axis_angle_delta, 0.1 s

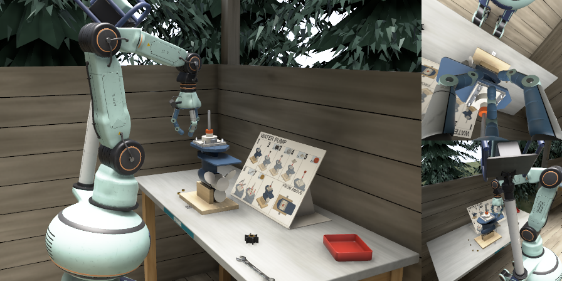R 233 59 1032, 0 5 -100, 4 100 5, 29, tips 0 -25 146, 19 11 145, -19 11 145. Base. Camera -430 -1376 1313, 46 87 -20, 88 -47 0

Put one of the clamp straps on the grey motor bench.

position: 3.8 -2.4 0.0; rotation: -0.07 0.02 -1.00 0.2; gripper: 3.7; thumb: 0.0 -0.1 0.1; index: 0.5 0.2 0.1; middle: -0.5 0.3 0.2
base: 0.0 0.0 0.0
